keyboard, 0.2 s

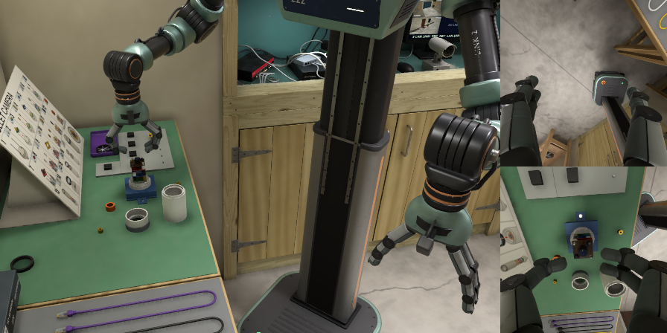R -282 660 1114, 3 100 0, 97 -3 24, 44, tips 0 -31 129, 12 30 131, -12 30 131. L 276 538 548, 0 100 0, -82 0 58, 126, tips 0 75 145, 12 -74 147, -12 -74 147. Base. Camera 1627, 1 53 85, 100 -3 0

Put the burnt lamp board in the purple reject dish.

R> f11 w1 x1
